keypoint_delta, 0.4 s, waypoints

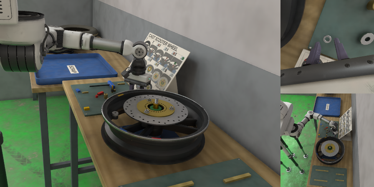R 23 506 1110, 1 100 0, -89 1 46, 36. Base. Camera 541, 3 40 92, 100 -8 0

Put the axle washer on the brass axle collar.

R499522500500501499500500500 B500500500
